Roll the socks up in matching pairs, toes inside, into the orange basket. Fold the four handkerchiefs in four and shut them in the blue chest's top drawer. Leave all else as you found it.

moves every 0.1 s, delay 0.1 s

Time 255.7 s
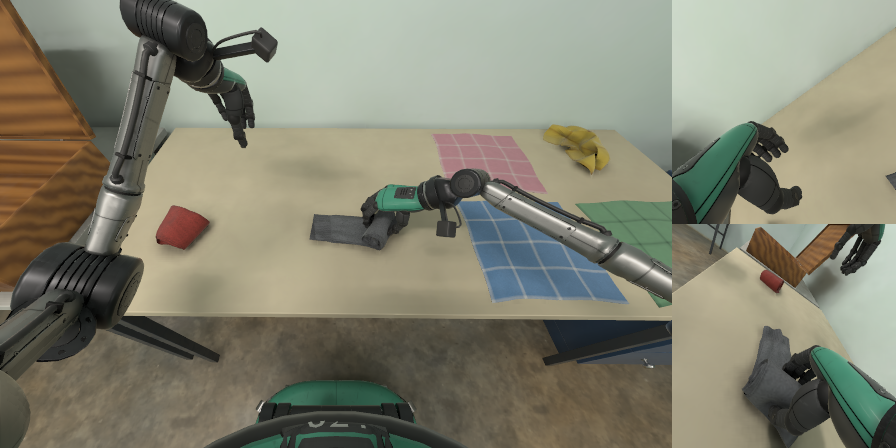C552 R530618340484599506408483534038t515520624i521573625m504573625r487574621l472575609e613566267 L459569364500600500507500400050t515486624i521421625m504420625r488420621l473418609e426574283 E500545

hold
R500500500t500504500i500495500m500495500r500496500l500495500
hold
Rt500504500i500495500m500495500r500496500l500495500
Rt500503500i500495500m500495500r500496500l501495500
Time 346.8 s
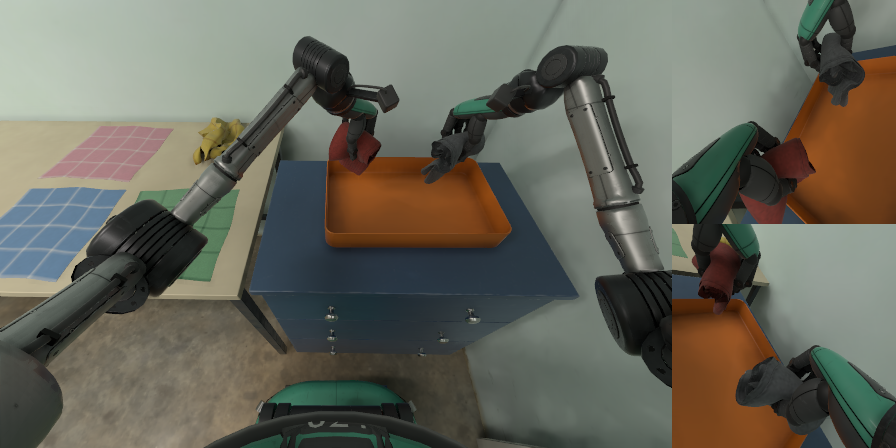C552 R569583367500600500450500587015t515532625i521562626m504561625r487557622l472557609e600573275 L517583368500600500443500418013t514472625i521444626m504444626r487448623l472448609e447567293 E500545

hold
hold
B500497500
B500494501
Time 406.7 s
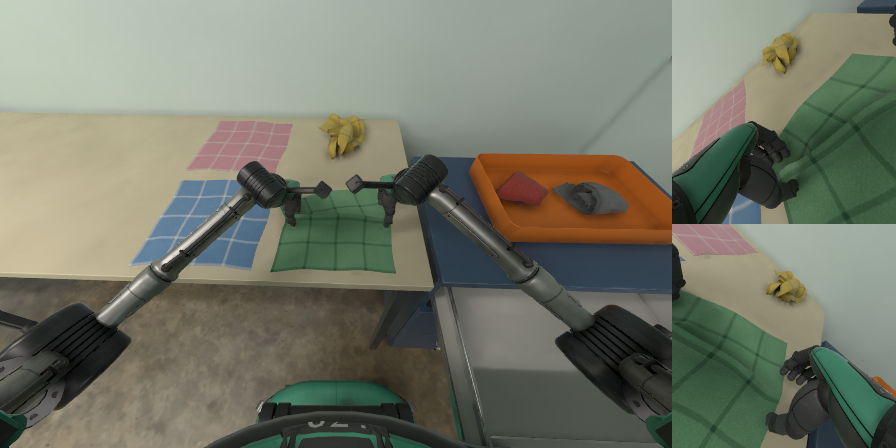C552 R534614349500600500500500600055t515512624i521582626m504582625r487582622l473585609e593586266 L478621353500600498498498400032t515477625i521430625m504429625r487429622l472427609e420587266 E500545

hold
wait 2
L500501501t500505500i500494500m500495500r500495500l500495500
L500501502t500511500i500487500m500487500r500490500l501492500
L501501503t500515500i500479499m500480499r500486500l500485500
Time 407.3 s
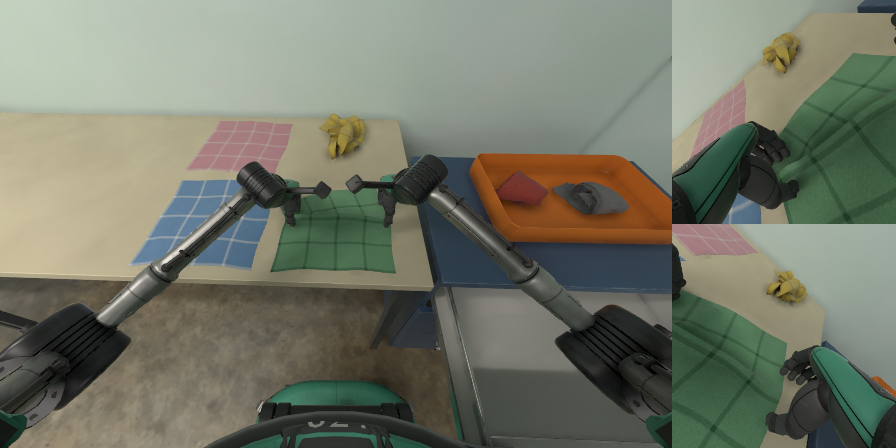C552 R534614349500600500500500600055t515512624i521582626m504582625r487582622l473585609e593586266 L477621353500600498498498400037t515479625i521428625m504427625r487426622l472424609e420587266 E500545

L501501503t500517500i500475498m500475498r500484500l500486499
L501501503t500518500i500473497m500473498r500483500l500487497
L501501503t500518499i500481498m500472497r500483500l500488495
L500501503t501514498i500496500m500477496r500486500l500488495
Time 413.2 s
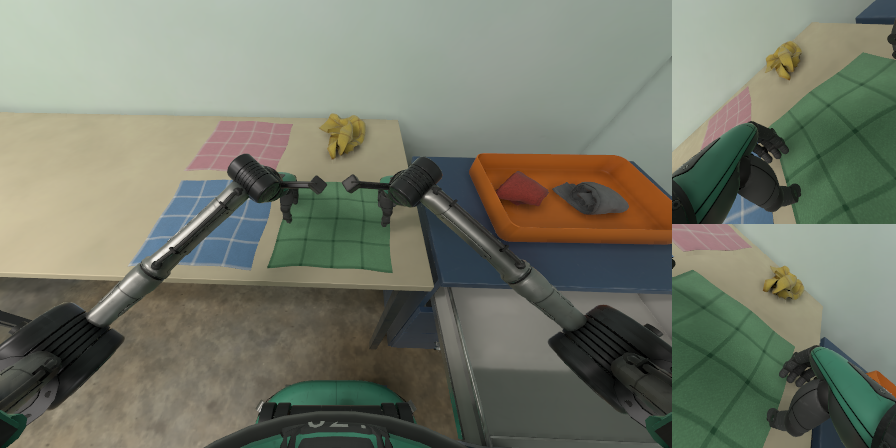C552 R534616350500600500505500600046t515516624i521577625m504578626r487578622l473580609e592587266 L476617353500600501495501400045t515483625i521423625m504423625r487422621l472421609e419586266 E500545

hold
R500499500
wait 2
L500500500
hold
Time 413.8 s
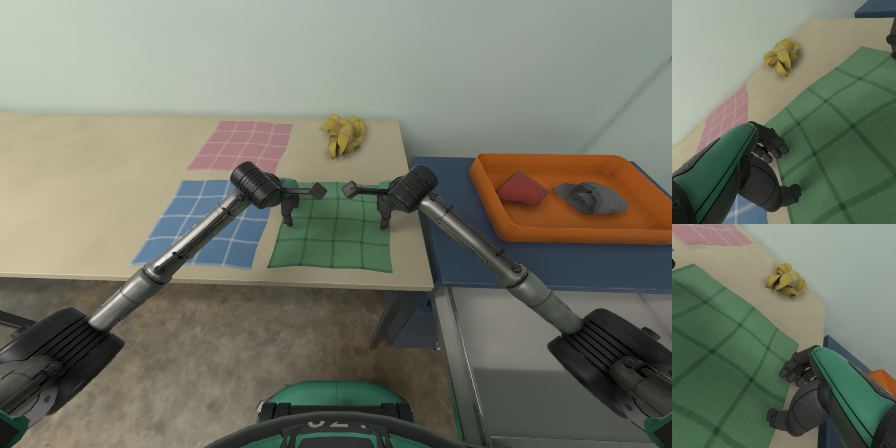C552 R533619350500600500505500600046t515516624i521577625m504578626r487578622l473580609e591587265 L476619353500600501495501400045t515483625i521423625m504423625r487422621l472421609e419587265 E500545

hold
L500500500
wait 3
R500501500 L500500500
R500502500 L500502500
R500503499 L500503500
R500503499 L500503500
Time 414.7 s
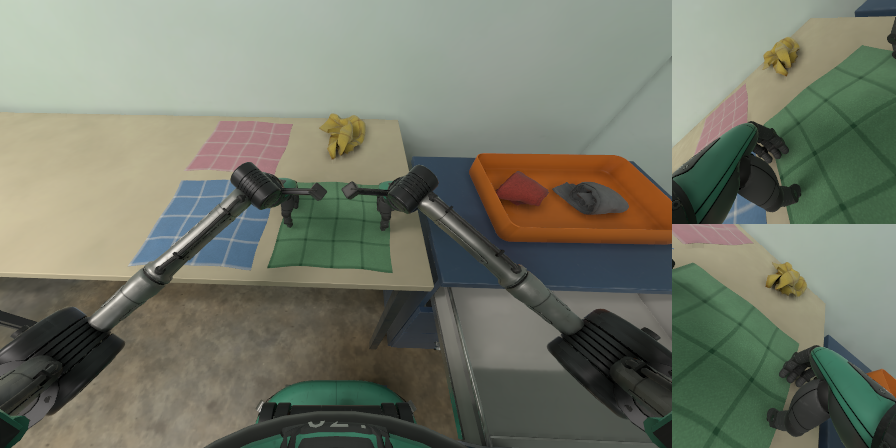C552 R533620350500600500505500600046t515516624i521577625m504578626r487578622l473580609e591587265 L476620353500600501495501400045t515483625i521423625m504423625r487422621l472421609e419587265 E500545

R500503500 L500502500
R500502500 L500503500
R500502500 L500503500
R500503499 L500503499
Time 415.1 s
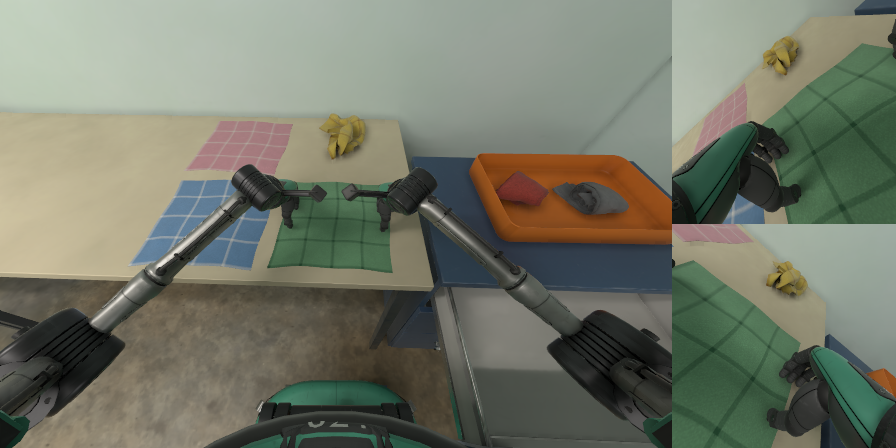C552 R533621350500600500505500600046t515516624i521577625m504578626r487578622l473580609e591588265 L476621353500600501495501400045t515484625i521423625m504423625r487422621l472421609e419587265 E500545

L500504499
R500503500
Rm500499500
L500503500m499500500
R500504499
hold
R500503499 Lt501501499
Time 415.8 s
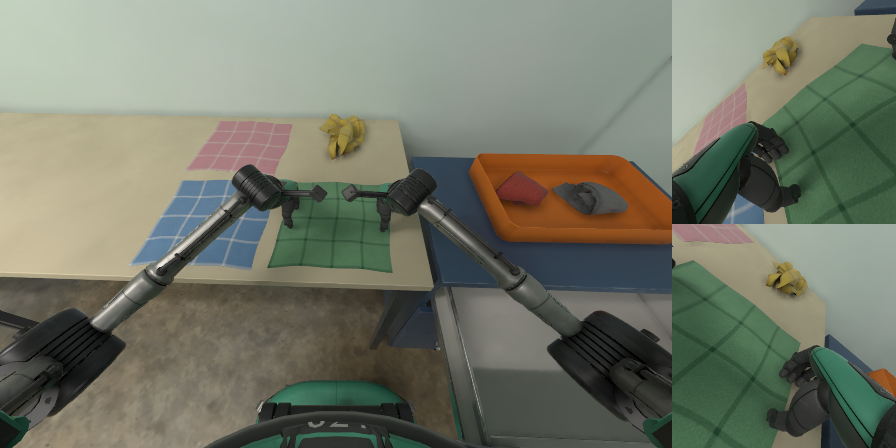C552 R533621350500600500505500600046t515516624i521577625m504577625r487578622l473580609e591588265 L476621353500600501495501400045t515483625i521423625m503423625r487422621l472421609e419587265 E500545

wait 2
L499503499m501499500
L499503499499500500500t500500501m501499501
Rt499500500 Li501499501
hold
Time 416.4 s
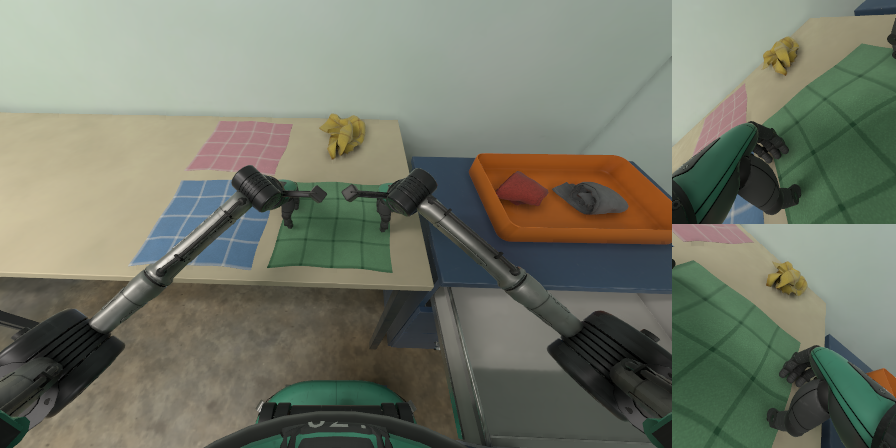C552 R533621350500600500505500600046t515516624i521577625m504577625r487578622l473580609e591588265 L476621353500600501495501400046t515484624i521423625m504423625r487422621l472421609e419587265 E500545

L500504500
hold
Rt500503499i500499500r500495500l500496500 Lt500496500i500503500m500501500r500505500l500505500
R500504500t501511499i500495500m500498500r500494500l500494500 L500504499t500489498i500507499m500503499r500507500l500506500
Rt501518497i500491499m500495499 Lt501482497i499510498m500505499l500505500
Rt501517496i500490498m500494499r500497500l500497500 L500503499t501484497i499510498m500505499r500504500l500504500
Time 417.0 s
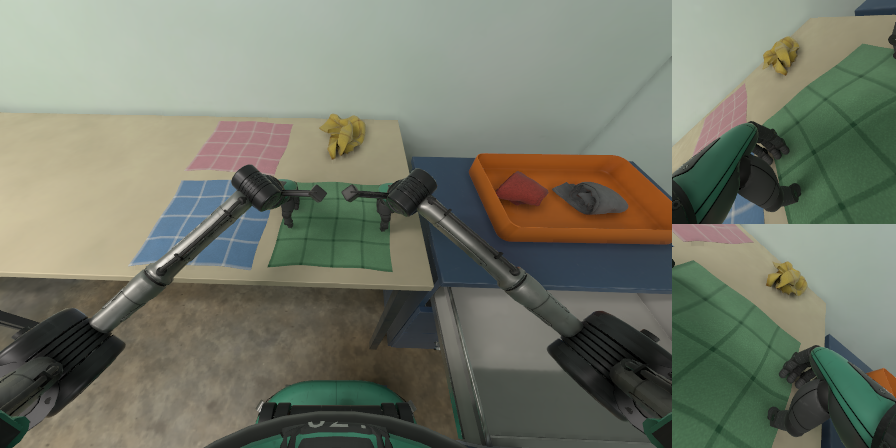C552 R533621350500600500506500600041t515520624i521576625m504577625r487574622l473577609e591588265 L476621354500600501495501400040t515480624i521425626m504424625r487427621l472425609e419587265 E500545

Rt501515496i500489498m500493499r500496500l500496500 Lt501489498i500508499m500505500r500504500l500504500
Rt499487502i500503501m500501501r500502500l500502500 L500503499t499511502i501494501m500500501r500497500l500497500
Rt499488504i500505502r500499500l500499500 Lt499510503i500496502r500499500l501499500
Rt499487503m500502502r500501500l500501500 Lt499510502i500494501m499499501r500498500l501498500
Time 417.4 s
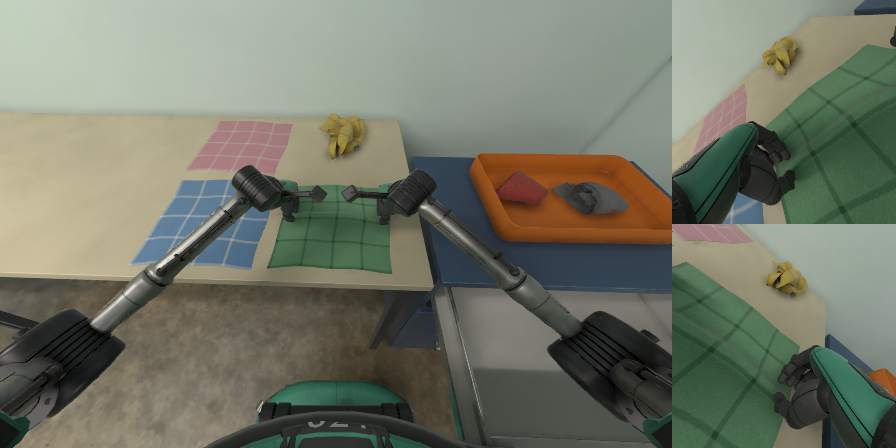C552 R533621350500600500506500600018t516535621i521566624m504570624r487571622l473573609e591588264 L476621353500600501495501400020t516467622i521434624m504430624r487430621l472428609e419587265 E500545

R500504500t500497501m500502501r500496499l500496500 Lt500502501i500498501m500499501r500504500l500504500
Rt501507499i500497500m500498500r500495500l500495500 Lt500494499i500502500m500502500r500506500l500506500
R500504500t501516496i500492498m500496499r500496500 L499504500t501488497i500506499m500503499r500505500
Rt502520495i500490498m500495499 Lt501486496i500507498m500504499
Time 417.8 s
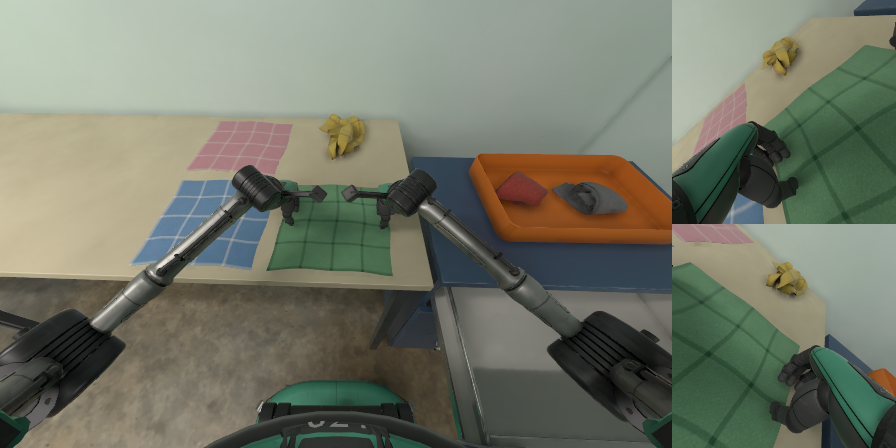C552 R533621350500600501506499600029t515526624i521569625m504571625r487569622l472571609e591588265 L476621353500600501495501400028t515473624i521431625m504429625r487432621l472430609e419587265 E500545

Rt502521493i500488497m500494499r500498500l500498500 Lt502483495i500510498m500505499r500502500l500502500
Rt501512496m500495500r500497500l500497500 Lt501488496m500504499
Rt501509497i500493499m500495500r500496500l500496500 L500503499t499512504i500497502m500501502r500500501l500500499
Rt500504499i500494499r500496500l500496500 Lt499508503i500498501m500499501r500503500l500503500
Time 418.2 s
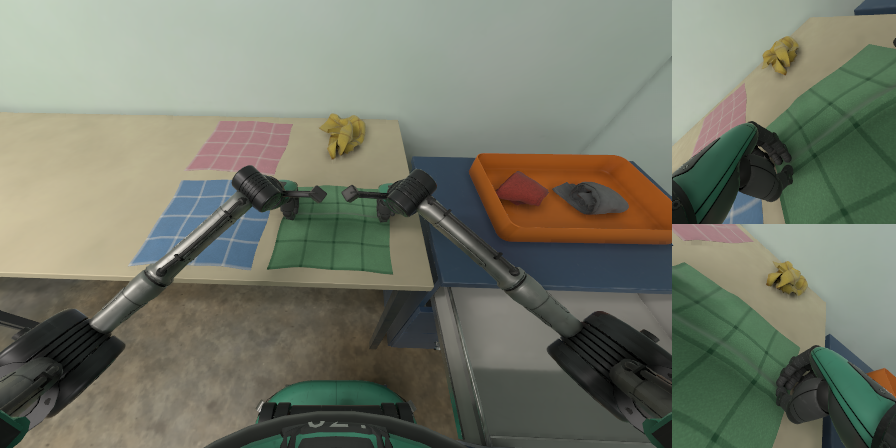C552 R533621350500600500506500600001t517547619i521560623m504564623r487565622l472567609e591588265 L476622353500600501495501400004t517456619i521439624m504435624r487436621l472434609e419587265 E500545

Rt500500501i500496500r500496500l500496500 Lt500498500i500503500m500501500
R500503500t498480506i500507502m500504502r500503500l500503500 Lt499507502i500496501m500500501r500499500l500499500
Rt499483505i500506502m500502502r500502500l500502500 L499504500t499507502m500498501r500501500l500501500
R500504499i500507503 Lt500499500i500501500m500501500r500503500l500503500
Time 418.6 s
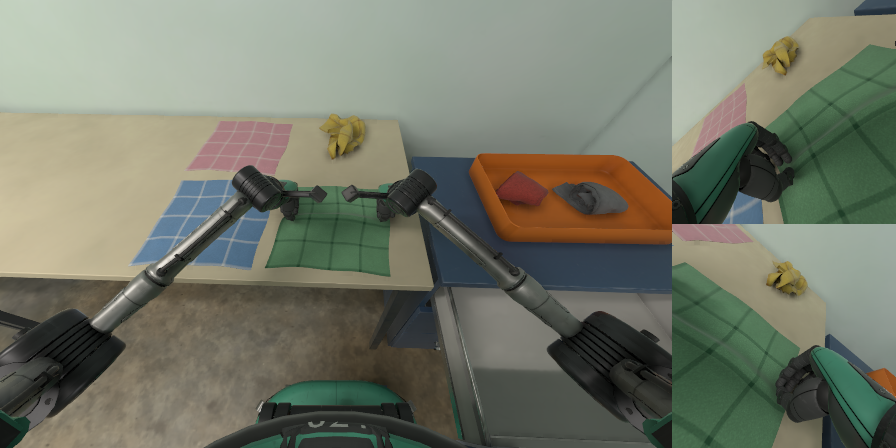C552 R533621350500600500506500600001t516543621i521558623m504562624r487562622l472564609e591588265 L476622353500600501495501400008t516462622i521440624m504436624r487437622l472435609e419587265 E500545

Rt499493502i500507503 Lt501487496i500506498m500503499
R500504500m500501501 Lt502483494i500509498m500504499
Rt500498501i500502501r500496500l500496500 Lt502479490i499511496m500506498
R500504500t501507498i500497499m500498499r500493500l500493500 Lt502485493r500501500l500501500
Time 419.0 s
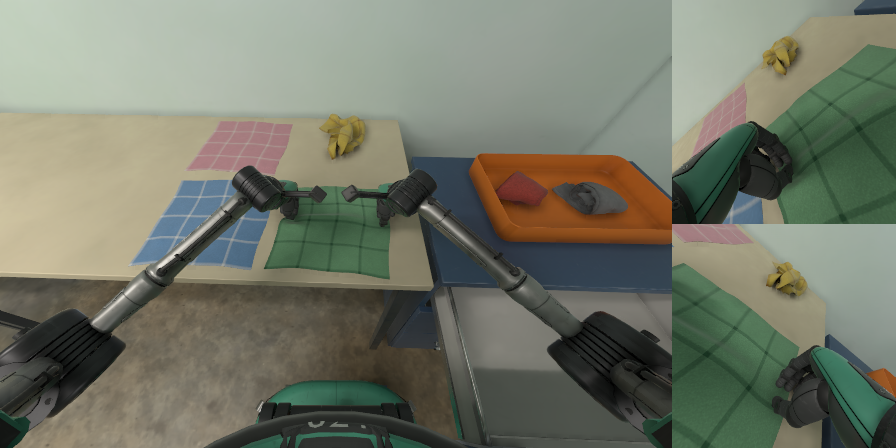C552 R533621350500600501505500600013t515533624i521560625m504562625r487564622l472565609e591588265 L476622354500600501495501400000t516455620i521443623m504439623r487440622l472438609e419587265 E500545

Rt501515496i500493498m500496499 Lt502489495i500508497r500502500
R500503500t502517494i500492497 L500504499t502493498i500508498m500501501l500502500
Rt502520491i500490496m500495498 Lt500514506i501498502m500499503r500499500l501500500
Rt502518492i499489496m500495498r500498500l500499500 L500504499t500506503i500497501m500497502r500501500l500501500
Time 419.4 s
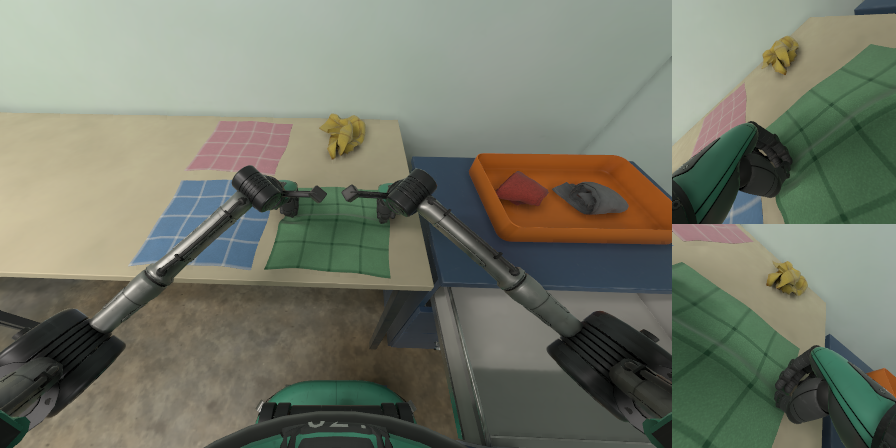C552 R533621350500600500506500600000t516543621i521556624m504559624r487557622l472559609e591588265 L476622353500600501495501400000t515451619i521444623m504442622r487442622l472440609e419587265 E500545

R500503500t502512495i499491497 Lt500511504i500496502m500499502r500499500l500499500
Rt502509496m500498500r500498500l500498500 Lt500502501i500497501m500498501r500503500l500503500
Rt502506498i500493498m500499501r500498500l500498500 L500504500t500498500i500499501m500500501r500503500
Rt502502500i500495499m500500501l500498500 L500504500t501493498i500501500
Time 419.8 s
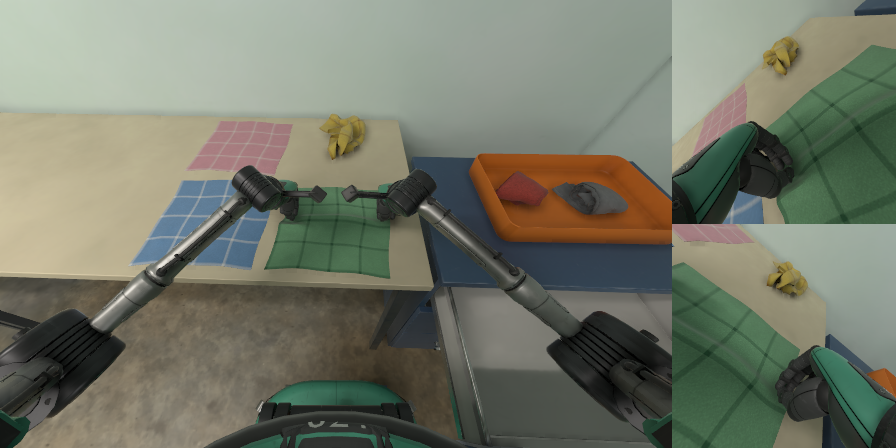C552 R533621350500600500505500600000t515548620i520555624m504555623r487555622l472557609e591588265 L476622354500600501495501400002t515460623i521443624m504442624r487442622l472440609e419587265 E500545

Rt502506498i500493498m500499500r500498500l501498500 Lt501487495i500505498m500502499
Lt502485494i500507498m500503499r500501500l500501500
Rt503518491i499488495m501496498 Lt503477488i499512495m500506497
Rt506530481i498480490m501492496l500499500 Lt505471481i499518492m500508496
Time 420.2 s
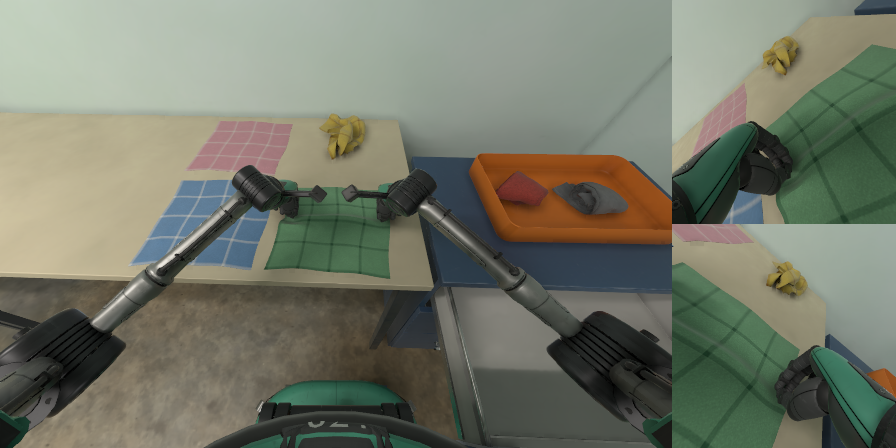C552 R533621350500600500505500600000t515546621i521554624m504555623r487553622l472555609e591588265 L476622354500600501495501400000t516453621i521445624m504443624r487445622l473443609e419587265 E500545

Rt506530481 Lt500509504i500498501m500498502r500502500l500502500
R500500501500500500500i498479490m500492496r500499500 L500500501500500500500t501508505i501501501m500501502r500505500l500505500
Rl500499500 Lt501506504r500505500l500505500
Ri497480490m501491496r500498500 Lt501500502i500503501m500504501r500506500l500506500
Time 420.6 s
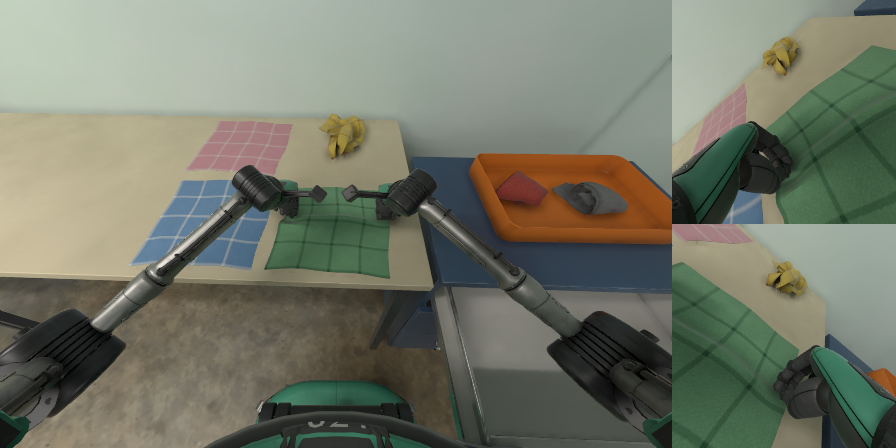C552 R533621350500600500506500600000t514551619i522553624m504554623r487552622l473554609e591588265 L476621354500600501495501400000t514455623i521444625m504445625r487447622l472446609e419587265 E500545

Rt507526483i497480490l500499500 Lt501497501i500503501m500504501
Rl500499500 Lt501496500i500505500m500505500
Li500507499m500506500
R500501500t501491505i498500501m499500502r500497500l500497500 L500503499t501491497m500502499
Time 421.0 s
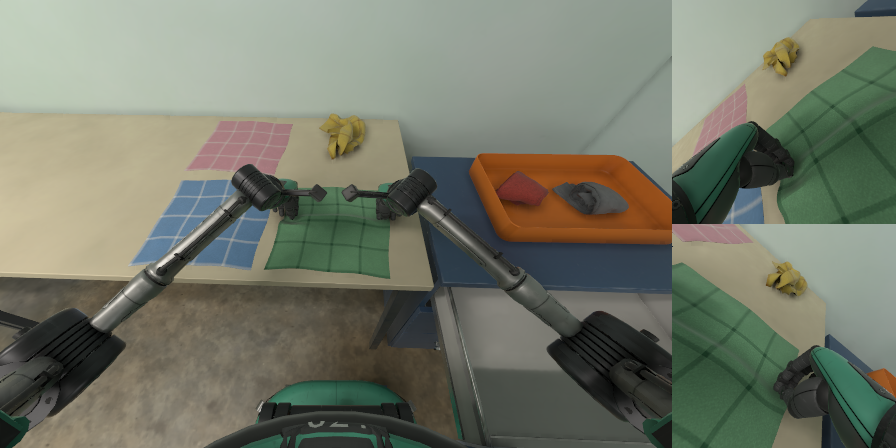C552 R533621350500600500506500600000t514552619i523552624m505554623r487550622l472553609e591588265 L476621354500600502495502400000t514457625i521446626m504449626r487453622l472451609e419587265 E500545

R500502500t501493506i498498501m499499502l500496500 Lt503473489i498514494m501506496
R500503500m499497501l500497500 Lt506458477i497522489m501510494
Rt502500502i500494499m500495500 Lt508454471i497526486m501512493
Rt502502500m500494499 L499504501
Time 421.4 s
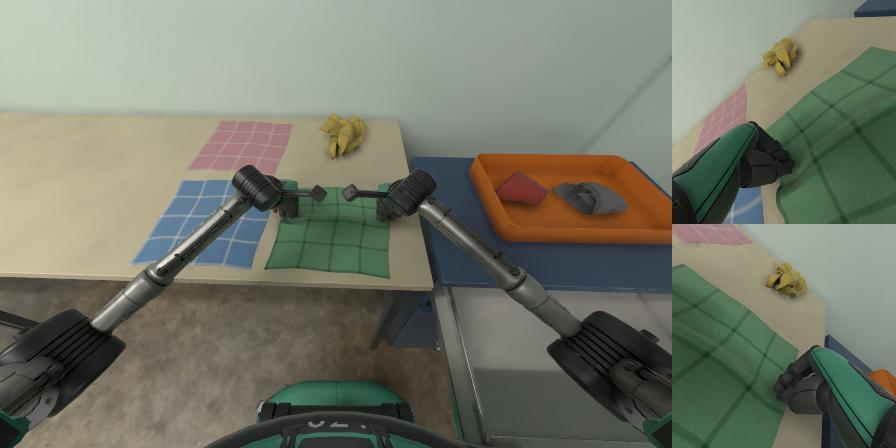C552 R533621351500600501505499600000t513545624i521552626m504554626r487548622l472549609e591588265 L476621354500600502495502400000t513451624i521448626m503451625r487453622l472452609e419587265 E500545

Rm500494500 Lt508462474m503512493
Rt503518493i498487495m500494497
Rt506535483i496479490m501489494
Rt508547471i495472485m502486492
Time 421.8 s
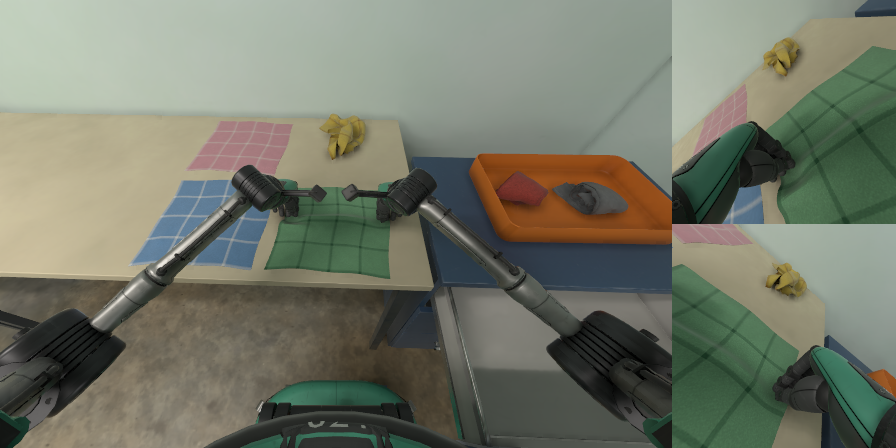C552 R533621351500600501505499600000t514545625i522550626m503550626r487547622l472549609e591588265 L476621354501600502495502400000t514446622i522449626m503451625r487453622l472452609e419587265 E500545

Rt509544472 Lt508464476
Rt508539474i495474486
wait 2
Lt508465476
R500501499 L500502499
R500497498 L500498498
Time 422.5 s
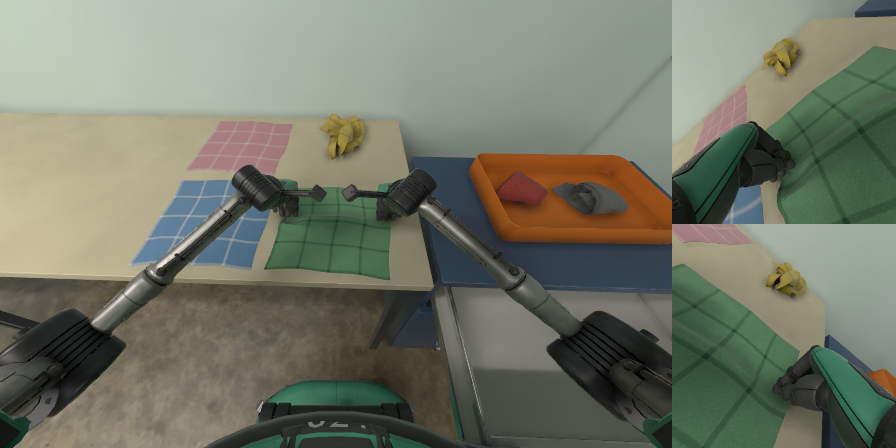C552 R533621351500600501505499600000t513553622i522549625m503549625r487547622l472549609e591588265 L476621354501600502495502400000t513444621i522449626m503452625r487453622l472452609e419587265 E500545

R500494498 L500494498
R500491498 L500491498
R500490498 L500490498
R500489498 L500490498
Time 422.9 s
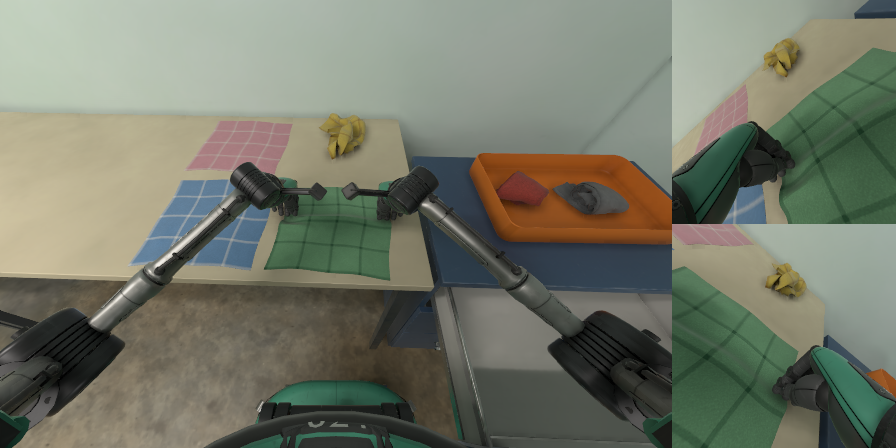C552 R533619350500600500506500600000t513553622i522549625m503549625r487547622l472549609e591588264 L476619353500600501495501400000t513444621i522449626m503452625r487453622l472452609e419587265 E500545

R500490498t501493502i499501500m501502500r500504500l500502500 L500490498t502509503i499501500m501498501r500498500l500499500
R500490499t500490501i500502500l500504500 L500490498t501513502i500501500r500496500l500496500
R500490499i500501500r500503500 L499490498t500512501i500502499
R500490498t500500498i500496499m500499500 L499490498i500503499l500497500
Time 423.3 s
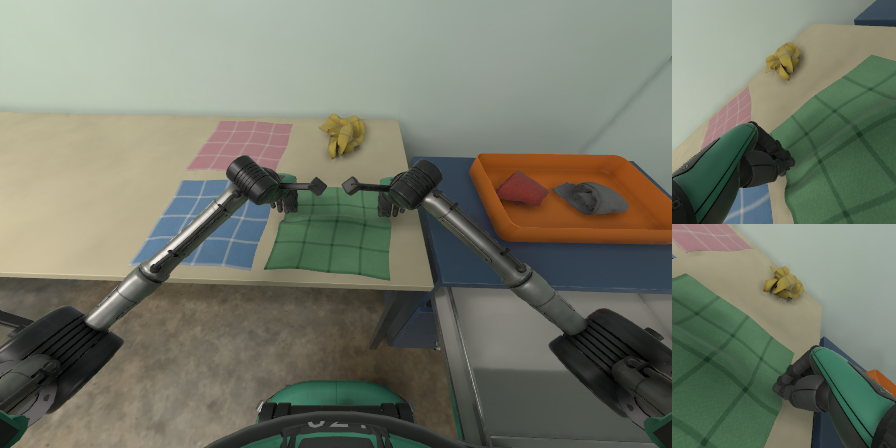C552 R533615349500600500506500600000t513551623i522551626m503550625r487549622l472550609e592587265 L476616352500600501495501400000t514447622i523446627m503451625r487452622l472451609e418587265 E500545

R500493498t500507495i500493498m500498499 L500492499t499499498i499506498m499500500
R500496499t499499499i500498499m499500500 Lt499502499i500503499m499498500
Rt499495500i500501500m499502501 Lt498504500i500502499m499497501
Rt498496500 Li500501500
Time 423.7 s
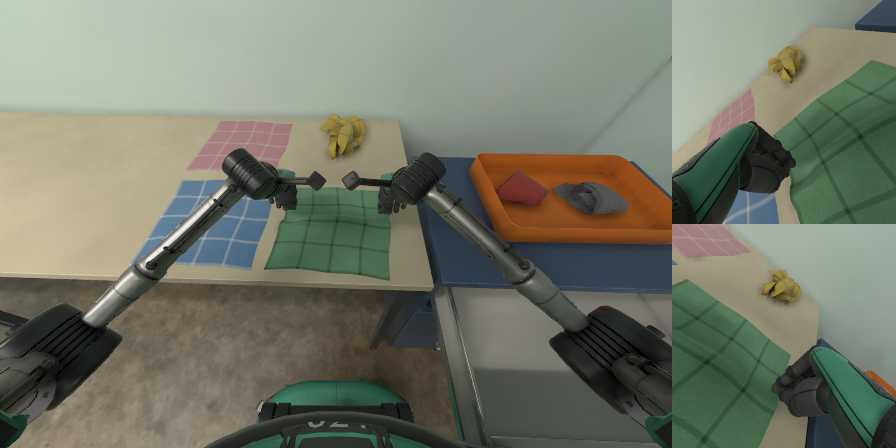C552 R533612348500600501506499600000t514549621i524549625m503549625r487551622l472553609e592587266 L476612352500600501495501400000t514450620i523449626m503453624r487449622l472447609e418586266 E500545

Rm500502501 L500500499
Rt498495501i501503501m499504502r500502500l500503501 Lt498507501i501499500m499495502r500497500l500498501
R500500499t498480503i502516503m498516503r500511501l498512503 Lt497521504i501486503m498483504r500490501l496486503
Rt498463503i503530504m498533503r499529501l499529502 L500501499t497538503i503470503m499466503r499472501l498474502
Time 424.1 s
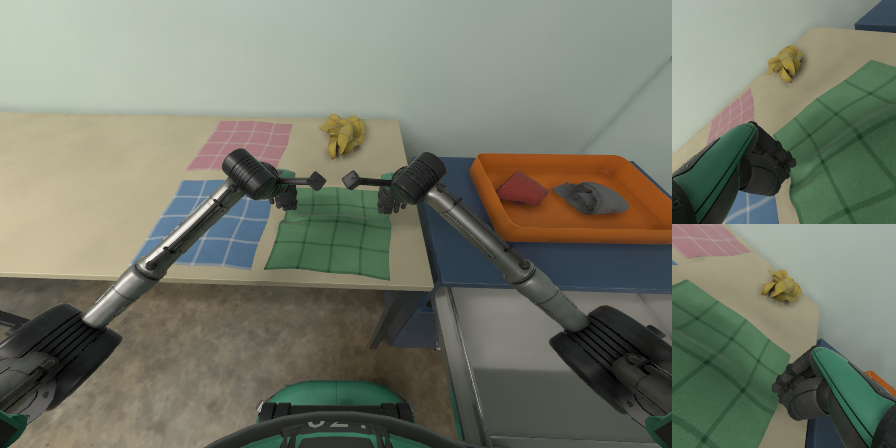C552 R533611348500600500506500600000t514548620i524550625m503549625r487551622l472553609e592587266 L476612351500600501495501400000t514451620i524448626m503453624r487449622l472447609e418586266 E500545

R499501498t500462501i500533501m499534500r500530500l500527500 L500501498500501500500t500539501i500464501m499465500r500470500l502474500
R499501498500501500500i498524499m501519499r501520499l501519498 Lt501525499i499480499m501478498r501479499l502481498
Rt501489499i498512497m502510498r501512498l502511497 L499500499i498490498m502490498r501487499l502487497
R500500499t501497501i498509498m502504499 L499500499t501503500i498491497
